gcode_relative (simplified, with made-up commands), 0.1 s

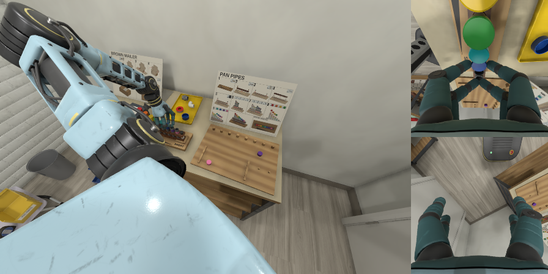R 365 -262 406, 0 0 -100, 0 100 0, 112, tips 19 -66 131, 19 66 131, -19 66 131, -19 -66 131. L 245 559 128, 14 -22 -97, 84 54 0, 23, tips 18 19 130, 19 -21 131, -19 -8 127, -19 7 127. Base. Head 52 53. Camera 97 60 658, 37 48 -80, 79 -61 0

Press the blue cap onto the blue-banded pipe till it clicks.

T2 G91 G1 X0.4 Y-0.1 Z5.7 A0.0 B0.0 C0.0 S42.0
T2 M100 (thumb) 0.0 3.7 0.5
T2 M100 (index) 0.0 -3.2 0.1
T2 M100 (middle) 0.0 -6.6 1.5
T2 M100 (ring) 0.0 7.1 1.5
